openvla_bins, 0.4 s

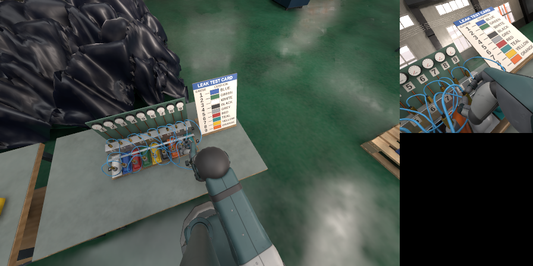R -119 69 834, -85 -24 47, 45 -81 38, 2, tips 18 35 107, 18 59 107, 7 45 62. Base. Head 70 60. Camera 1643, 0 -50 -87

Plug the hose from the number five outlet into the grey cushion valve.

128 130 131 128 128 128 0 128 129 127 128 127 127 128 128 128 128 128 128 128 128
